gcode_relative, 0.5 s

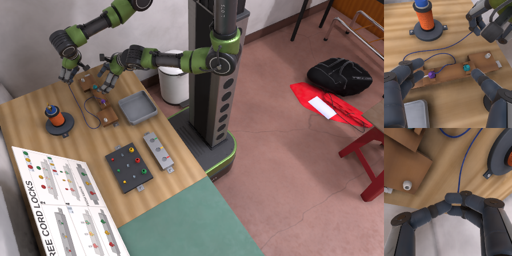R 486 -257 70, 39 -4 -92, 74 60 29, 0, tips 0 -3 129, 12 4 130, -12 4 131. L 383 -130 109, 71 -22 -67, -34 -94 -4, 80, tips 0 49 145, 12 -48 146, -12 -48 146. Base. Camera 567 781 1018, -33 -45 -83, -81 58 0

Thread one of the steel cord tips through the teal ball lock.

T1 G91 G1 X-6.4 Y-2.6 Z2.1 A13.6 B-2.4 C-27.3 S0.0
